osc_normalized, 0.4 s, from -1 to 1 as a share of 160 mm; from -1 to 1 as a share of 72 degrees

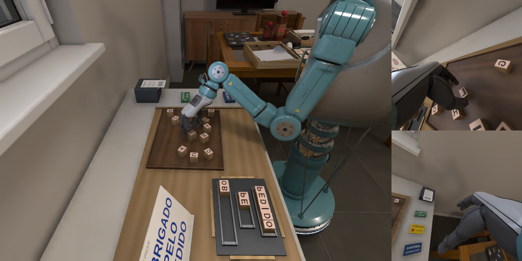R 477 74 448, 0 0 -100, 100 0 0, 96, tips 15 -12 123, 21 106 124, 4 106 125. L 422 419 64, 0 0 -100, -32 -95 0, 26, tips 15 -18 125, 15 -75 125, 7 -43 74. Base. Camera 83 921 555, 42 -65 -64, -84 -54 -1

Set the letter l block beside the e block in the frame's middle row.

[0.000, 0.000, 0.000, 0.000, 0.000, 0.000, -1.00, 0.000, 0.000, 0.000, 0.000, 0.000, 0.000, 0.000, 0.000, 0.000, -0.001, -0.001, -0.114, 0.000, 0.000, 0.000, 0.67, 0.001, -0.040, 0.000, 0.000, 0.033, 0.000, 0.000, 0.000, 0.000, 0.000, 0.000, 0.000]
